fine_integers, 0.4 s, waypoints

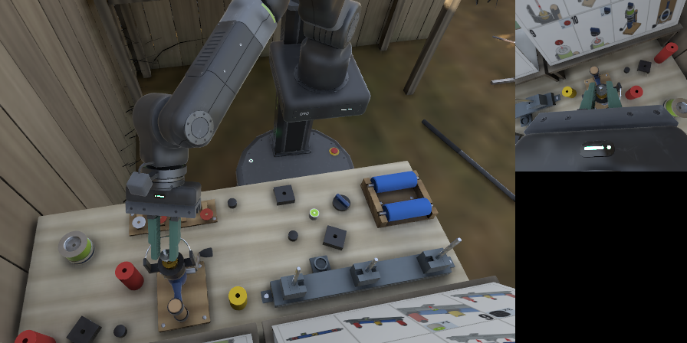R 630 -438 176, 65 -15 -74, -22 -98 0, 19. Camera 868 -321 750, -55 9 -83, 14 99 1
62972,-43849,17560,28439,-3147,10921,1943

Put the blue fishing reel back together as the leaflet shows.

62989,-43839,16568,28435,-3137,10926,1131
